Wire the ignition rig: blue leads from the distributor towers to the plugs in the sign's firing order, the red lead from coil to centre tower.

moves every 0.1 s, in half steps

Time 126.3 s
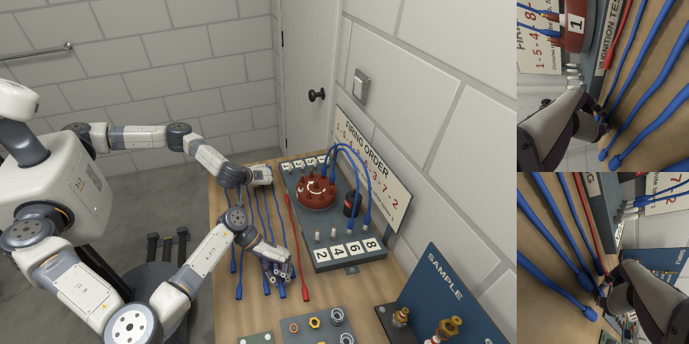C542 R497685339508579439599499512002t515535623i516559624m506545563r490542556l478542551e425641295 L485685442494579561401500490001t515464624i516441625m507456565r490459558l479460552e408645472

R497466490534504487500t502522491i504478490 L498472508468498486500m500500497r499499498
R498456492535504484500t503525489i505475488 L498466508467496485500
R499446494536506483500t503527488i505473487e471480459 L497456507467496485500m500499499r500499499l500499499e486494546
R498436497537508484500 L496448505468494486500
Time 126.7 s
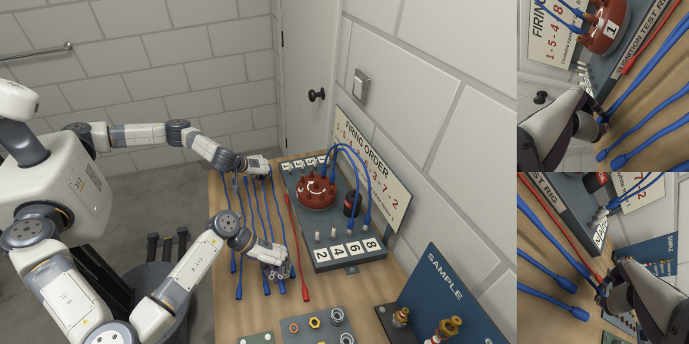C542 R497677339516590460599486507001t515536624i516559624m506545563r490543556l478542551e419638287 L485679442502591541401508487001t515464624i516441625m507455563r490458556l478459551e405645481

R501426502537508484500 L499440503468494486500
R508422509536508486500 L503438501467492487500
R517428525537508487500 L507442500466490486500
R528438539537508487500 L513452502466488486500
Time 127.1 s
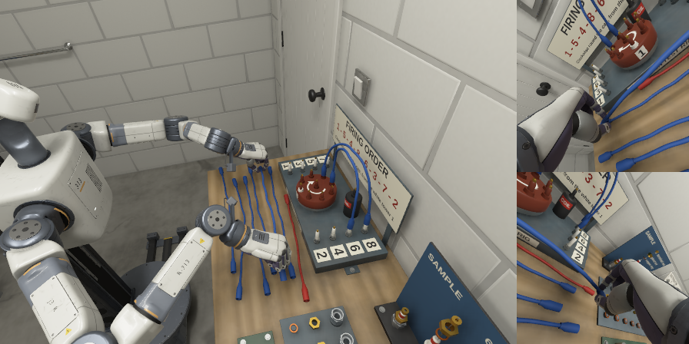C542 R499662342523596483597476496001t515536624i516559624m506545563r490543556l478542550e416635283 L486667441510598520403514479001t515464624i516441625m507455563r490458556l478458551e403644487

R539450553537506487500 L520462502466488486500
R546460565536506490500 L526468501467486487500
R552464571536506490500e537502546 L531474505467484487500
R559466574537508492500 L536476506468482486500
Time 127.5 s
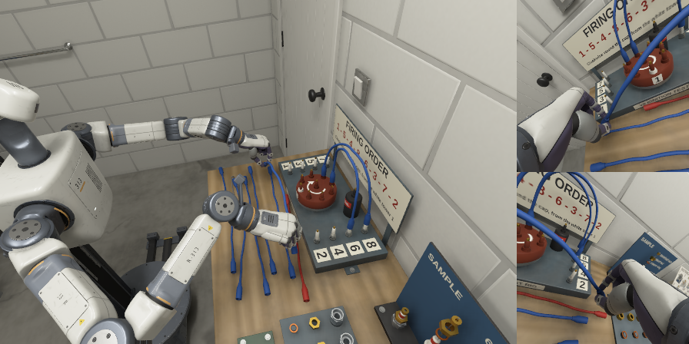C542 R508653356530595507595471485001t515536624i516559624m506545563r490543556l478542550e422636290 L491660441518598498408517466001t515464624i516441625m507455563r490458556l478458551e402645488

R562470575535508493500 L539478514468480486500e500500500
R563472577536506494500 L543476516468480486500e501502497
R563472574535506495500 L546478519468480486500e501504495
R563472574536508497500 L547482516468480486500
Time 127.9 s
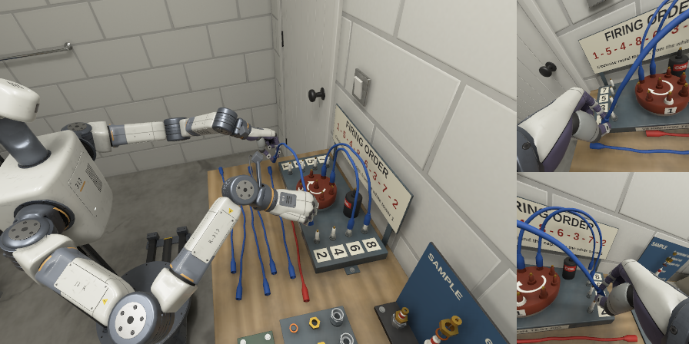C542 R521647372534589529593474473001t515536624i516559624m506545563r490543556l478542550e430637303 L500655444529593479415515449001t515464624i516441625m507455563r490458556l478458551e402646487

R563474577534510498500 L550482517470480485500
R559480574533510501500 L551484516470480485500
R553486573534510503500 L552490513468480486500
R549492569533510504500 L551496511468480486500
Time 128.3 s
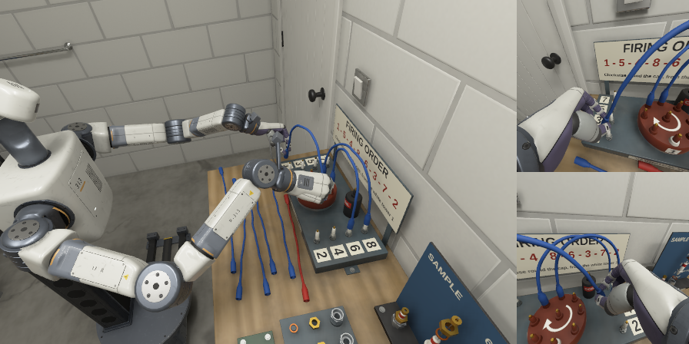C542 R533642388535580548591483461001t515536624i516559624m506545563r490543556l478542550e437637320 L511651446542583464425510435001t515464624i516441625m507455563r490458556l478458551e404647483

R542498566534512505500e516494572 L551500507468480486500
R535506563533514508500e509494565 L549506503468480486500
R527516549527516507500 L542512503475480489500
R522526529516520504500 L531518509486480492500
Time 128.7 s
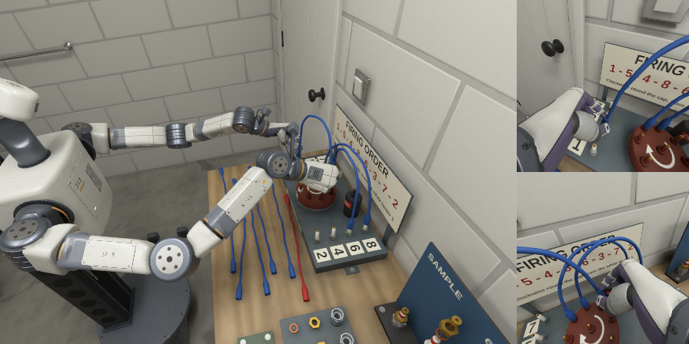C542 R540643401536570561587498451001t515536624i516559624m506545563r490543556l478542550e439636334 L521652447555571455435501424001t515464624i516441625m507455563r490458556l478458551e405648477

R514526512507518500500 L520516509492484495500
R507518503502514499500 L509512506497490499500
R502508499 L504504502500494500500
L500500500
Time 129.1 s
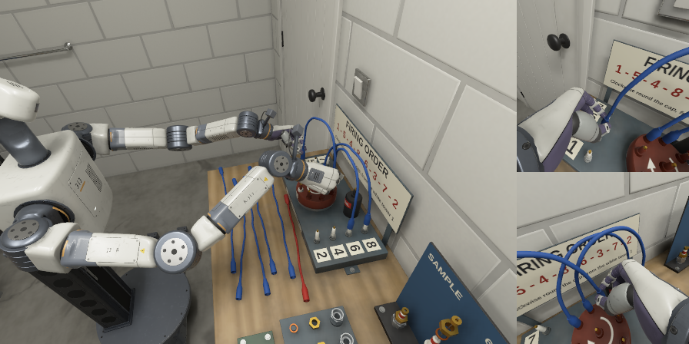C542 R543646403542568560582500442001t515536624i516559624m506545563r490543556l478542550e439638339 L525655449559568457442500419001t515464624i516441625m507455563r490458556l478458551e406649474

hold
R500500500
hold
R500502500t505531485i506470485 L500502500t506467484i507532483r499499500
R499508503t506533483i507468483 L499508503t506465482i507534481
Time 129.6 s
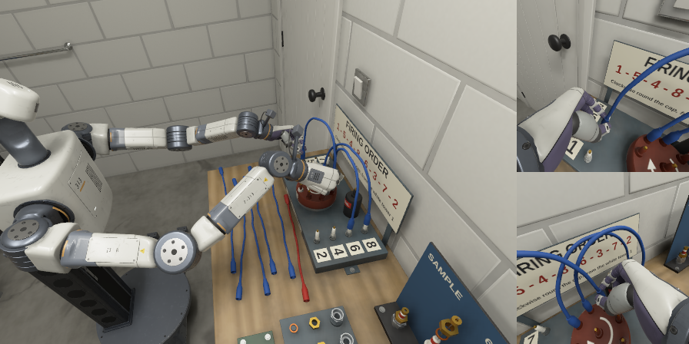C542 R543647403542568560582500442001t515536623i516559625m506545563r490543556l478542550e439638338 L524655449560568458442500418001t515464624i516441625m507455563r490457556l478458551e406649474

R499516503t506535482i507466481 L500516504t506464481i507535480
R499522503503500501500 L500522504503500498500i508535480
R500526500504500500500 L500526500506500494500
R501530497504502500500 L499528498507500496500
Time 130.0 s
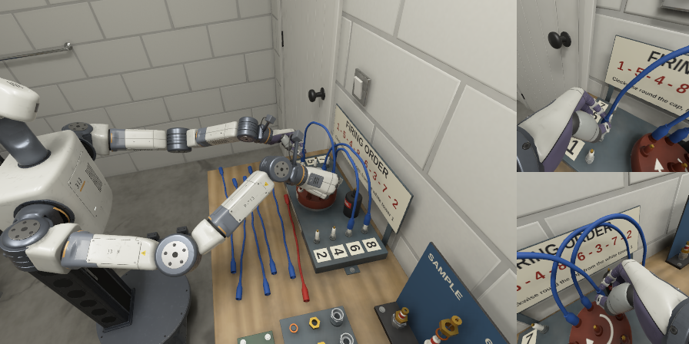C542 R543652403542567561582501442001t515536623i516559625m506545563r490543556l478542550e439640338 L524659449561568460442503418001t515464624i516441625m507455563r490457556l478458551e405651475

R502534496503502501500 L499532498
R503538498500504504500 L501536502504496502500
R507548500499506505500 L505546501501492506500
R508550502497512507500 L507548500501486506500
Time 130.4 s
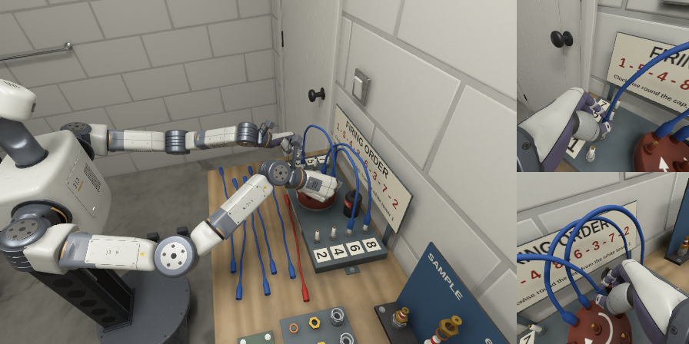C542 R542654403545566561580501440001t517536624i517559625m506545563r490543556l478542550e438642339 L524663449563568463445505417001t518464624i516441625m507455563r490457556l478458551e405653473

R508554502497518507500 L509550499500482507500e505502481
R509556504496522509500 L509546499500480507500
R510548505497520507500 L509548499501480509500
R510544505497514507500 L509542499500486507500
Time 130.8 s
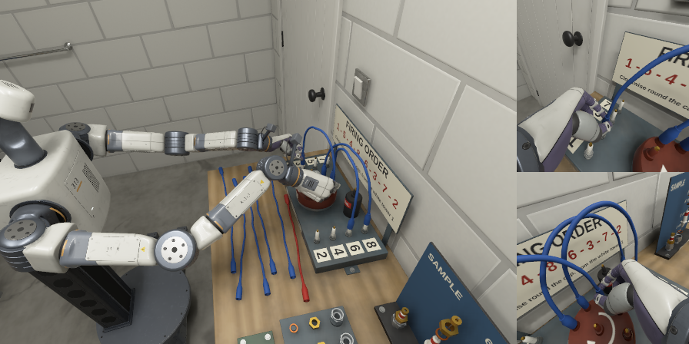C542 R542655403552566554572501430001t518536623i517559625m506545563r490543556l478542550e438643343 L524663449567568471456506411000t519463624i516440625m507455563r490457556l478458551e406653470

R509536504499508505500 L509534499499492505500
R507522503499504503500 L507520500499496503500
R504510502 L504510500
R504510502499500503500e501494495 L504508500499500503500
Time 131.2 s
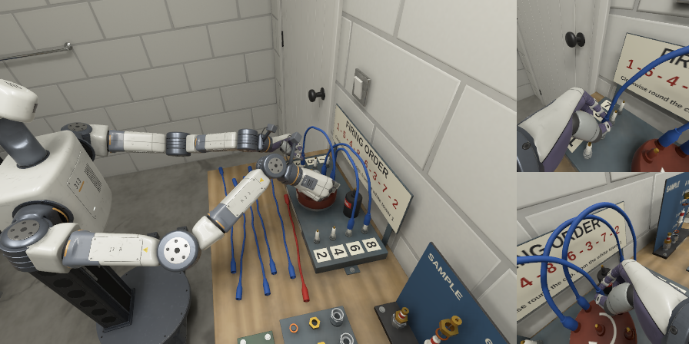C542 R542654403553566553570501429000t516536623i517559625m506545563r490543556l478542550e438643343 L524663449568568472457506410000t517463624i516441625m507455563r490457556l478458551e406653470

R504510502
hold
hold
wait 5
R503506501500500500500t502521492i503480492 L502506499t502479491i504521491
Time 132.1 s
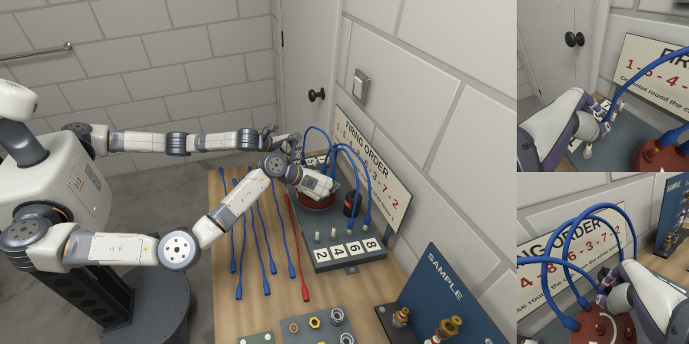C542 R542654403553566554570501429000t516536623i517559625m506545563r490543556l478542550e438642342 L524662449568568472457506410000t517463624i516441625m507455563r490457556l478458551e406653470

R503502501t500502499i500498499 L502502499500500500500t500498499i500502499
R501500502t500498500i500502500 L502500499t500502500i499498500
Rt500496500i499504500 Lt500504500i499497500
Rt500493500i499506500m500500502r500499502l500499501 Lt500509500i500494500m500500502r500501502l500501501
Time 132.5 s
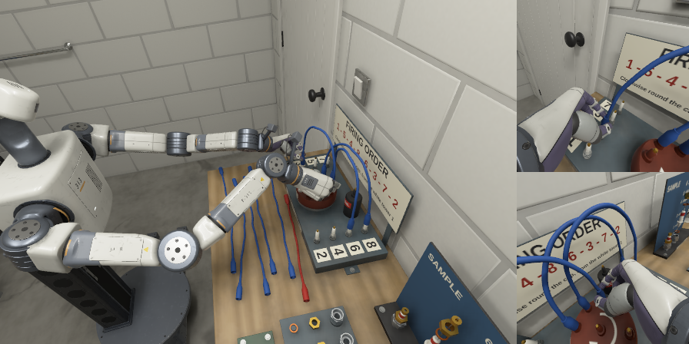C542 R542654403553566554570501429006t516533624i516562625m506545563r490543556l478542551e438642342 L524662449568568472457506410006t517466624i515437626m507455563r490457556l478458551e406653470

R498498497t500492500i499507500m500499505r500499504l500499503 L498498501t499509500i500493499m500502504r500502503l500502504
R484490482494496501500t499495500i499503500m500498507r500498507l501498506 L479490508505502504500t498506501i499496500m499502507r500502507l501503504
R468484463486494504500m500499508r500499506l500500504 L459480518512508509500i499500500m499500506r500500505l501501505
R456482450475486508500t500500501m500498504l500500502 L450478518524516516500t499500500m500500503r500500503
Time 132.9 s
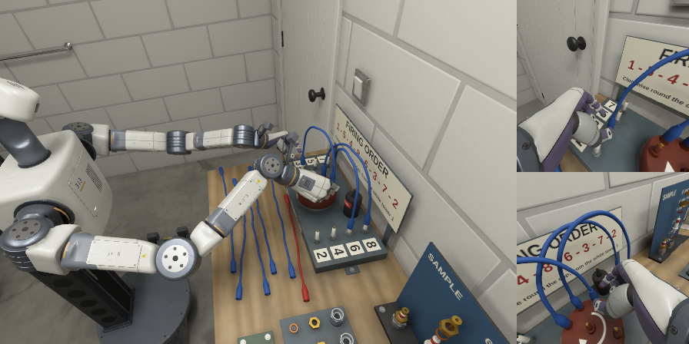C542 R538652398550570551572498431014t515527624i515567625m506543571r490540563l478540556e438642337 L518660451564572474454509412015t516474625i515432625m506456570r490459562l478461556e404654474

R454484446466480513500m500500502r500500502l500500502 L451480516532522523500m500500502r500500502l501500503
R454490444458476516500m500500502r500500502 L454486513537524527500i500501500m500500502r500500502l500500502e496472540
R455498441456476517500r500500502 L458490511538524528500m500500502r500500502
R455504441457476514500r500500502l500500502 L460496510538524528500m500500502l500500502
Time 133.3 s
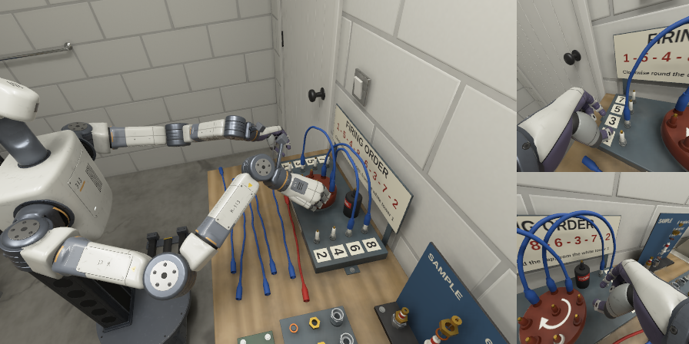C542 R528651386535587534583488446013t515527625i515567625m507543573r490540565l478540558e437639325 L508658454545588486437520425014t516474624i515433625m506457572r490459565l478461558e403650482

R454510439457476514500m500501501e490480445 L461500505538526528500m500500502r500501501
R455518441456478517500e489480451 L465504505538526528500m500500502
R458522441456478517500l501499501 L469510502538526528500r500501501
R460526445458476516500 L472514500538524528500
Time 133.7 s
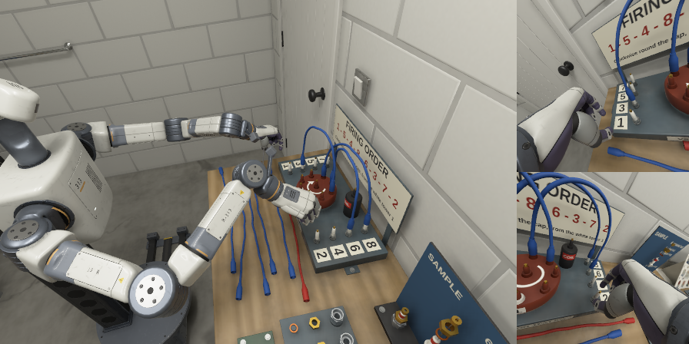C542 R518655372522597510592483465013t515527625i515567625m507543574r490540566l479539559e435636314 L500659456525597505420524445014t516474624i515433625m507457574r490460566l478461560e403645485

R461530447458476516500 L474520499540524527500
R463536450458476516500 L476524496540526527500
R468538454456478517500 L479528496538526528500
R471544459455478515500 L482534497538524528500
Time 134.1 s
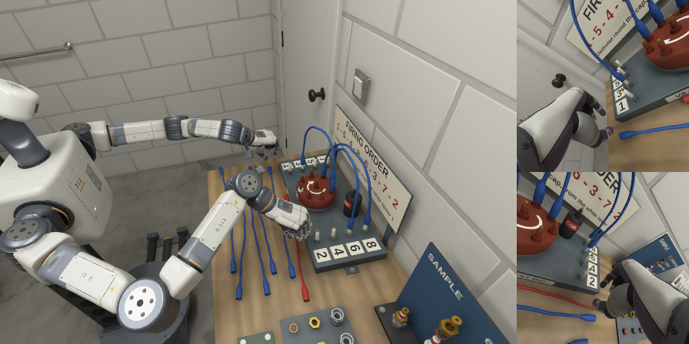C542 R511663361511598482598486486013t515527625i515567625m507543574r490540566l479539560e432635307 L495664456509595529408519466014t516474624i515433625m507457574r490460566l478461560e404642485

R474546464457478514500 L485538495537524527500e507488489
R478550471458476516500 L489542493538526528500e510488482
R482548478458476516500 L491542494537524527500e509492480
R487544487463480513500 L494542494533522524500
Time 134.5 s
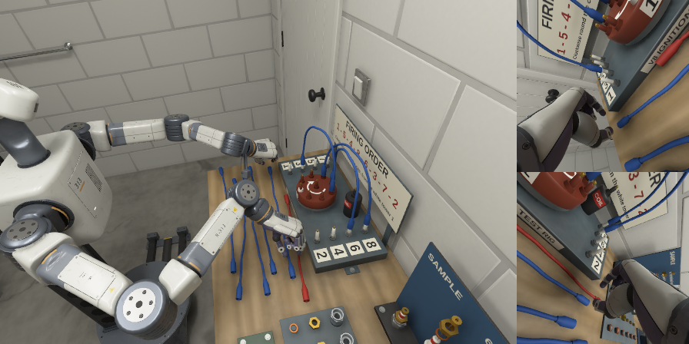C542 R506672354507589455600495506013t515527625i515567625m507543574r490540566l479539560e431635305 L492673456498585553401506487014t516474624i515433625m507457574r490460566l478461560e406640482

R491538494471484510500 L498534497526516519500
R496528498483490506500 L498526497516510511500
R497522499492496502500 L497520499
R500512500498500501500 L499512498503502501500
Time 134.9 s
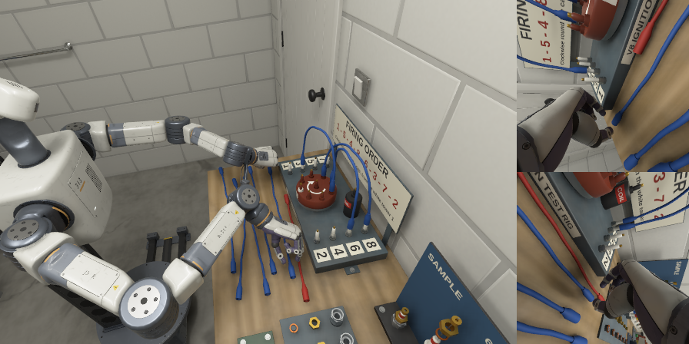C542 R505678353507584446599500512013t515527625i515567625m507543574r490540566l479539560e432637307 L492678456496579561400500493014t516474624i515433625m507457574r490460566l478461560e407641479

hold
hold
L500500500
hold
R499500503 L499500503
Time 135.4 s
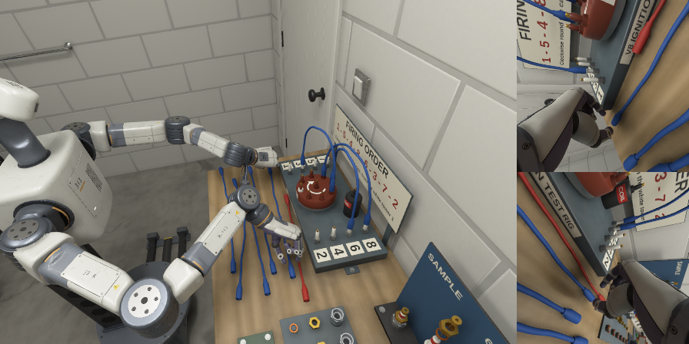C542 R505678353506584446599500512013t515527625i515567625m507543574r490540566l479539560e432637307 L492678456496578562400500494014t516474624i515433625m507457574r490460566l478461560e407641479

R502500508500498500500 L497500507 B500500498
R502500515 L494500513500498500500 B500500494
R503500521500496500500 L492500521500496500500 B500500491
R506500529500496500500 L490500527500494500500 B500500489
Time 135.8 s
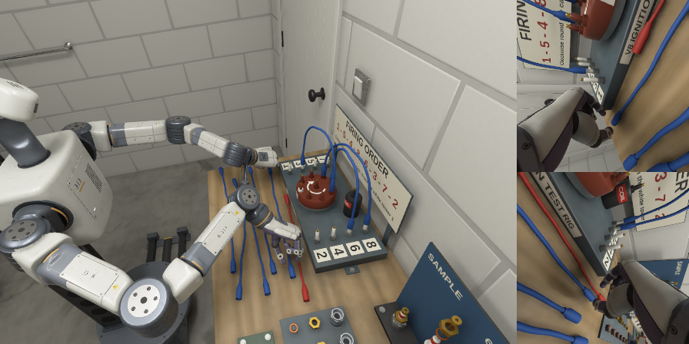C542 R505678353506584446599500512013t515527625i515567625m507543574r490540566l479539560e431637307 L492678456496579562400500494014t516474624i515433625m507457574r490460566l478461560e407642479

R508500537500494500500e511496526 L487500533500494500500 B500500487
R509500541500494500500e512494528 L486500539500494500500 B500500484
R509500546500492500500e514494531 L485500544500492500500 B500500482
R509500550500492500500 L483500545498492501500 B500500480
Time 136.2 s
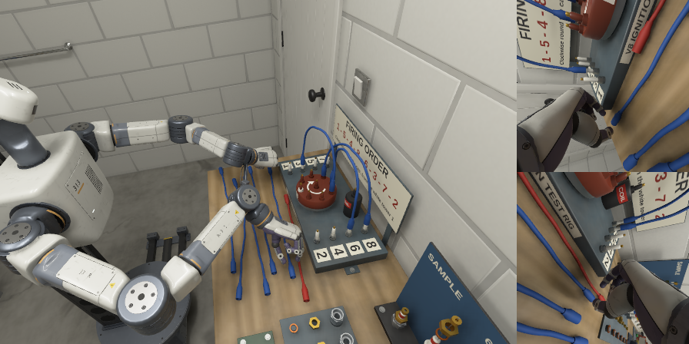C542 R505678353506584446599500512013t515527625i515567625m507543574r490540566l479539560e430636308 L492678456496579562400500494014t516474624i515433625m507457574r490460566l478461560e409642481

R510500555500490500500 L482500551500492500500 B500500479
R510500559500490500500 L479500555500490500500 B500500478
R510500559500490500500 L479500557500490500500e481496542 B500500477
R511500561500490500500 L479500555500490500500 B500500477
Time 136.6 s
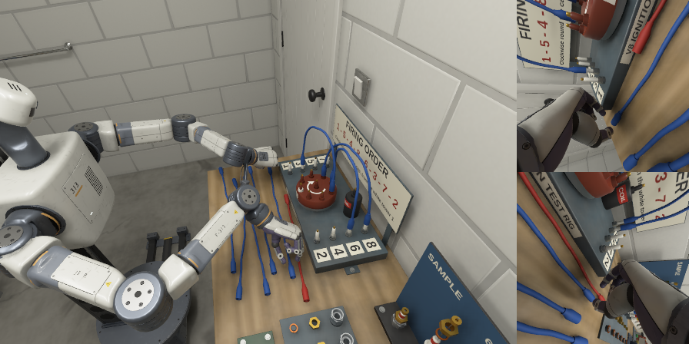C542 R505678353506584446599500512013t515527625i515567625m507543574r490540566l479539560e428636310 L492678456496579561400500494014t516474624i515433625m507457574r490460566l478461560e411643484

R512500558500490500500 L479500555500490500500 B500500477
R511500561500490500500 L477502556500490500500 B500500477
R511500561500492500500 L480500556500490500500 B500500477
R512500558500492500500 L480500552500492500500 B500500478
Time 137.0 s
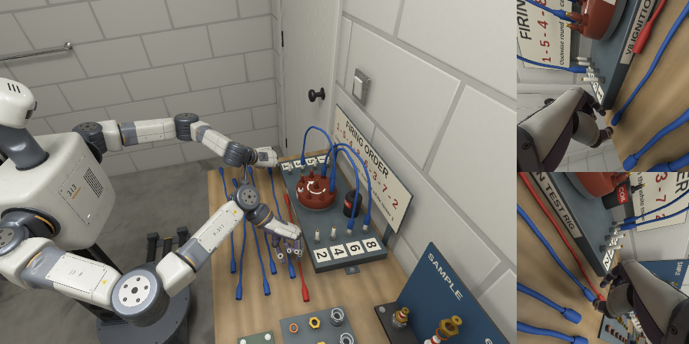C542 R505678354506584446599501512013t515527625i515567625m507543574r490540566l479539560e425637312 L492678456496579561400500493014t516474624i515433625m507457574r490460566l478461560e413643486

R510500552500492500500 L482500548500492500500 B500500480
R507500547499492498500 L483500545500492500500 B500499481
R507500543501492497500 L484500540500492500500 B500499483
R507500535502494499500 L487500533501494502500 B500500486
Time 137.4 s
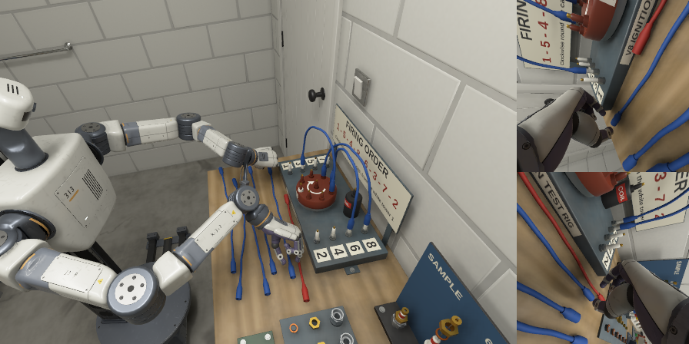C542 R505678353507584446599499512013t515527625i515567625m507543574r490540566l479539560e423637313 L492678455496579561400500494014t516474624i515433625m507457574r490460566l478461560e415644487

R507500531501496502500e507492524 L491500528501496502500e491492520 B500501488
R505500527500496500500 L493500523500496500500 B500500491
R504500519 L494500518 B500500493
R501502509500498500500 L495500508
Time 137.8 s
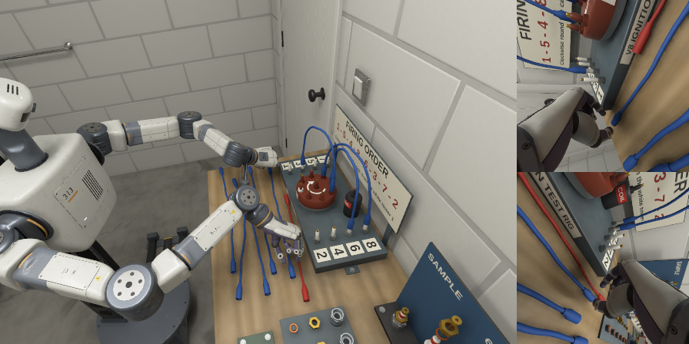C542 R505678353507584446599500512013t515527625i515567625m507543574r490540566l479539560e422636315 L492678455496579562400500494014t516474624i515433625m507457574r490460566l478461560e416643488

hold
hold
hold
L500500500
hold
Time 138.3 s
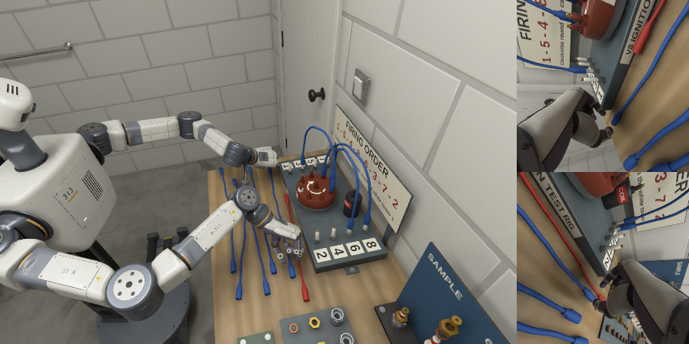C542 R505678354507584446599500512013t515527625i515567625m507543574r490540566l479539560e422636315 L492678456496579562400500494014t516474624i515433625m507457574r490460566l478461560e416643489

hold
R500520500 L507520500500496500500
R497538499500502500500 L513538502500492500500
R497542499 L513544502
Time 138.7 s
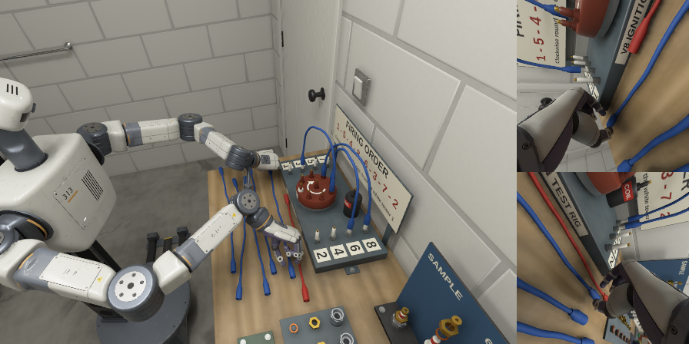C542 R505683353506584446599500511013t515527625i515567625m507543574r490540566l479539560e422638315 L493683456494579561400500491014t516474624i515433625m507457574r490460566l478461560e417645487

R500530500500502500500 L505530501500496500500
R496514500500504500500 L495514499500494500500
R493506500500504500500 L486504497500490500500
R496506500500504500500 L489506497
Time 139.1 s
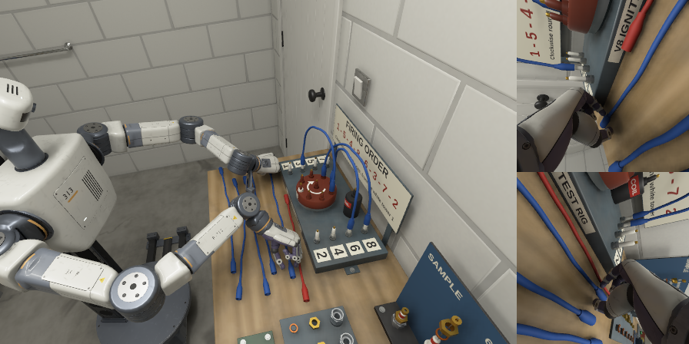C542 R504686353505584446600500509013t515527625i515567625m507543574r490540566l479539560e421640316 L492686455491579561401500486014t516474624i515433625m507457574r490460566l478461560e417647485

R497510499 L496510500
R500508500 L501510502
hold
R500502500
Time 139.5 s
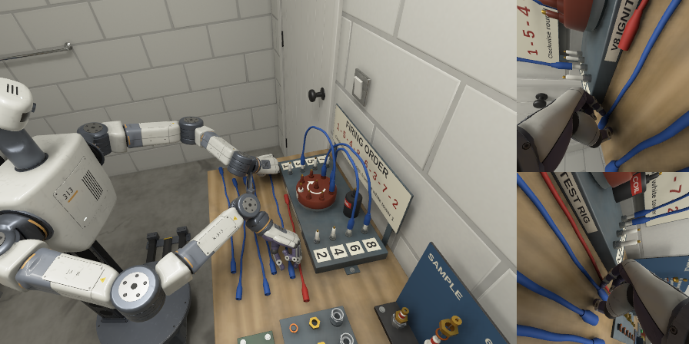C542 R504687353504584446600500508013t515527625i515567625m507543574r490540566l479539560e421641316 L492687456491579561401500485014t515473624i515433625m507457574r490460566l478461560e417647485

Rt500506500i500497501 L500500500t500496500i501505500
hold
Ri500495500 Li500506500
Rt500505500i501492500 Lt500497501i500506500
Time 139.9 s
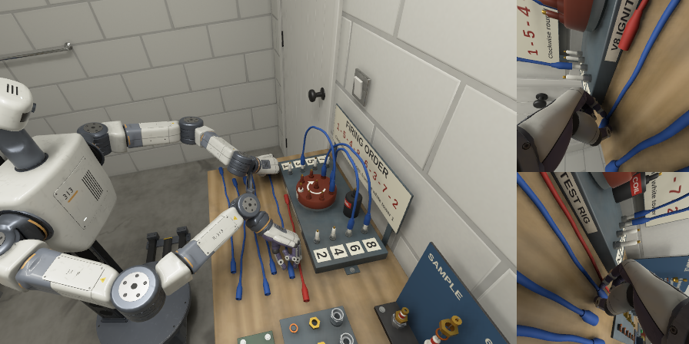C542 R504687354504584446600500508007t515533625i515564626m507543574r490540566l479539560e421641316 L492687456491579561401500486008t515470624i515438626m507457574r490460566l478461560e417647485

Rt500505500 Lt500497501i501506500
Rt500505500i501492500 Lt500496500i501506500
Rt501505498i502491497 Lt500498499i500502499
Rt502517494i504479492m500500498r500500498l500500498 Lt501488496i502513495m500500499r500500499l501500499
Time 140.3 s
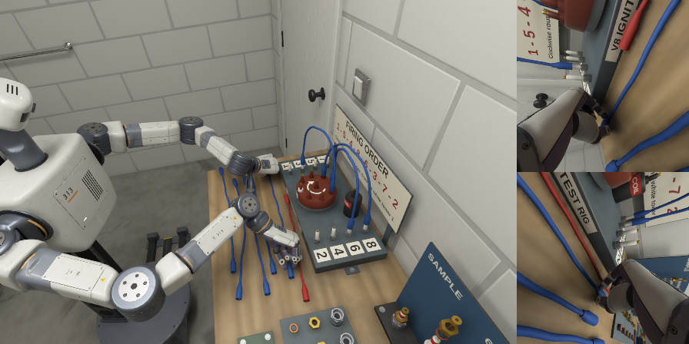C542 R504687354505584446600500508003t515535625i516561627m507544574r490540566l479539560e421641316 L492687456491579561401500486005t515468625i516441626m507457574r490460566l478461560e417647485

Rt503527488i506470486m500500497r500500497 Lt502477492i504523490m500500497r500500497l501500497
Rt504531485i506468484m500500497l501500497 Lt502481493i504519492
Rm500500497r500500497 Lt501485495i502516494m500500497r500500497l501500497
Rt504530486m500500497r500500497l501501497 Lt502482494i501519493m500500497r500500497l501499497
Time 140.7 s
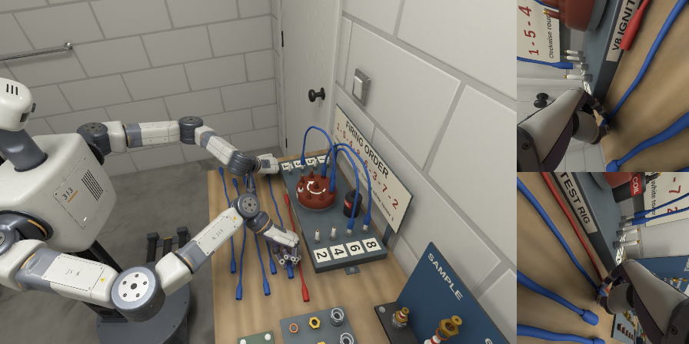C542 R504687354505584446600500508000t515536624i516560626m507544570r490540562l479539556e421641316 L492687456491579561401500485002t515467624i517442625m507457570r490460562l479461556e417647485

Rm500500497r500500497 Lt503479492i502522490m500500497
Rm500500497r500500497l500500498 Lt503486496i503514495m500500497r500500497l500500498
Rm500500497r500500497l500500498 Lm500500497r500499497l500500498
Li502513495m500500497l500500498
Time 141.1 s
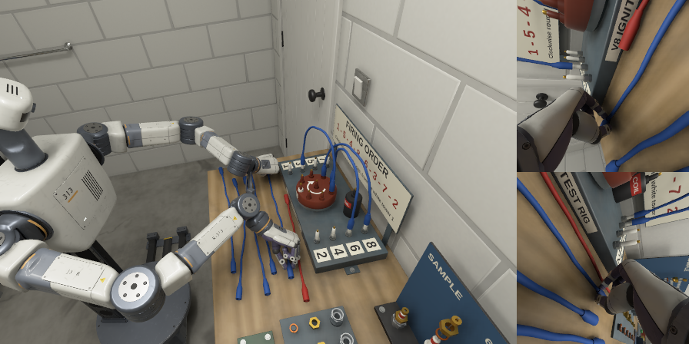C542 R504687354505584446600500508000t515536624i516559626m507544566r491540559l479540553e421641316 L492687456491579561401500485003t515467624i517443626m507456567r490460559l479460554e417647485

R501498497505500501500m500500497r500501498l500501498 L500498500495500499500t502484495i502515494m500500497r500499498l500499498
R501490495514498501500 L500492504485500498500t502485495i501513495m500500497r500499498l500499498
R502482492523498500500t504527488i506471486m500501497r499501498 L500484507477500493500m500499498
R499474491529498499500t503519493i504479492r499501498l500501499 L495478508472500484500r500499499l500499499
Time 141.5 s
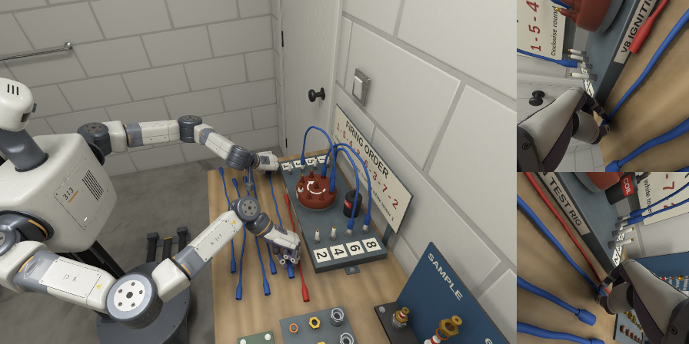C542 R504685353505590456600499509001t515536624i516559626m507545563r490541557l479541552e420641312 L492685456494585552401502486003t515467624i516442626m507456563r490459557l478459551e415647488

R499466491532500499500t503520492i504478491 L494472509470498478500t502484495i503515494m500499499r500499499
R499458491534500498500t503523490i504475489r500502499 L495466508469496476500t502481493i503518492
R500444496535500495500t503526489i504472487e487486459 L496458505469496476500t503478492i504521491r499499499e472492543
R497430499535500495500t503529487i505469485e488480461 L496448505469494476500t503475490i504523489
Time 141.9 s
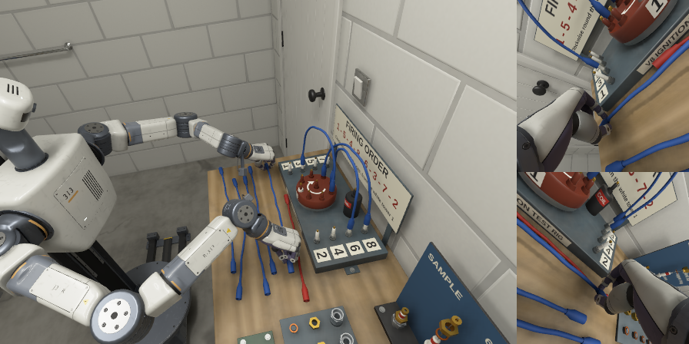C542 R504675353507597479599495509001t515536624i516559626m507545562r490543556l478541551e418640304 L491678456509594532403515481003t516467624i516443625m507455563r490457556l478458551e409647497

R496416505535502495500t504530486i506468484 L500438504468494475500t503472488i505526487
R498408513536504497500 L507434503468494477500t503474490i504524489
R501408525536506497500t503523490i504475489 L516436504468494477500t503483494i501517493m500500499
R506414536536508497500t502515495i503483494l500501499 L530442503468494477500t504487496i501513495
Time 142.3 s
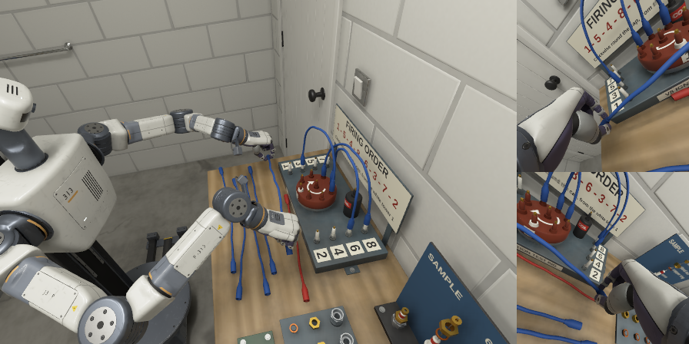C542 R504657357509600503600491504001t515536624i517560626m507545562r490543556l478541551e417636300 L494665456524596511408526472003t515467624i516443625m507455562r490457556l478458551e405646503

R508424549536512497500t502514495i502484494 L542452503466496478500
R514432557536516497500 L552458501465496481500
R518442564534516498500e516484537 L561464505466496483500t502486495m500500501
R524448563533518496500e515486540 L568468508467496485500
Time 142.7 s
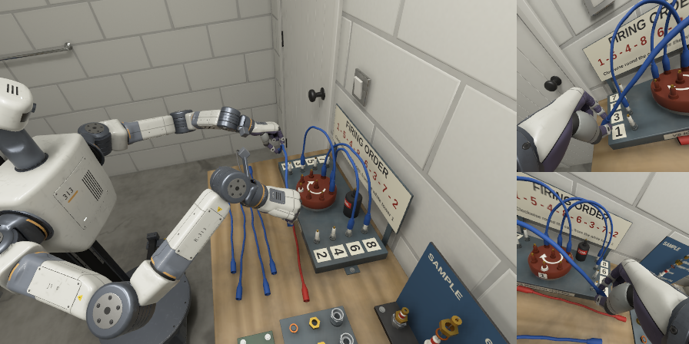C542 R507643370512596526599490491002t515535624i516560626m507545562r490543556l478542550e420633306 L506656456536593489412530463003t516467624i516443625m507455562r490457556l478458551e405647503

R529454560534520494500e517488544 L573472512466496486500t502483494i503516494
R532462558534520494500 L575474516466496486500t502480493i503519492
R538472554534520494500 L576478517466496490500t502477491i503522490e521496476
R539480553534522494500 L578482516467496492500t503474489i503525488e525494468
